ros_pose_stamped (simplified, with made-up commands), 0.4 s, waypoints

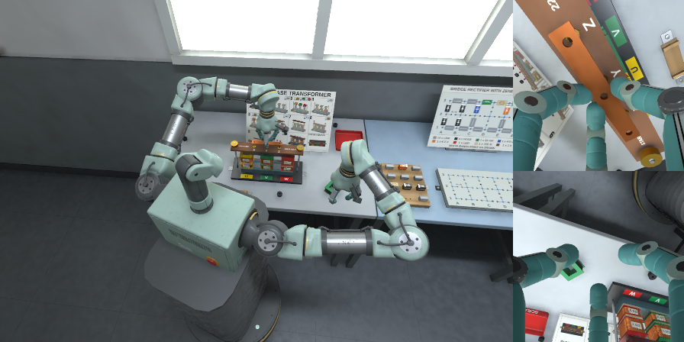R 333 -359 249, 1 0 -100, -15 99 0, 42, tips 0 -29 146, 25 14 146, -25 14 146. L 495 1 211, -6 -2 -100, -94 -33 7, 16, tips 0 20 147, 10 -9 144, -10 -9 144. Base. Camera -287 -358 1175, 52 28 -81, 43 -90 -3
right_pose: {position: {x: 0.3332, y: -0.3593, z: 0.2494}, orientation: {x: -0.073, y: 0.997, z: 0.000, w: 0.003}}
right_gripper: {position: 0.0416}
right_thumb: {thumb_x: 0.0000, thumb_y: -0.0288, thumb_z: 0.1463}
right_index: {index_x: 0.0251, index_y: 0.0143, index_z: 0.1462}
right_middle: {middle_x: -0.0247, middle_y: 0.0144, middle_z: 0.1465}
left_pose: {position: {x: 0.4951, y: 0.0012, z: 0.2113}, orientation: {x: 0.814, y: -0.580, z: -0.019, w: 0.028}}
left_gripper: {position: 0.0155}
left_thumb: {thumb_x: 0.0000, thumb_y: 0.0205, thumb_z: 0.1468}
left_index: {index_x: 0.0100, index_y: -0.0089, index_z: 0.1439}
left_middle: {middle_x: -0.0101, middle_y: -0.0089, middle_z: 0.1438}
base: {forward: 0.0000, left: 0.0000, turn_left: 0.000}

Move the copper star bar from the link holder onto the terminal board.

right_pose: {position: {x: 0.3329, y: -0.3593, z: 0.2495}, orientation: {x: -0.073, y: 0.997, z: 0.000, w: 0.003}}
right_gripper: {position: 0.0419}
right_thumb: {thumb_x: 0.0000, thumb_y: -0.0296, thumb_z: 0.1464}
right_index: {index_x: 0.0252, index_y: 0.0145, index_z: 0.1462}
right_middle: {middle_x: -0.0250, middle_y: 0.0143, middle_z: 0.1464}
left_pose: {position: {x: 0.4945, y: 0.0010, z: 0.2025}, orientation: {x: 0.813, y: -0.580, z: -0.028, w: 0.042}}
left_gripper: {position: 0.0006}
left_thumb: {thumb_x: 0.0000, thumb_y: 0.0097, thumb_z: 0.1422}
left_index: {index_x: 0.0061, index_y: -0.0036, index_z: 0.1412}
left_middle: {middle_x: -0.0068, middle_y: -0.0035, middle_z: 0.1418}
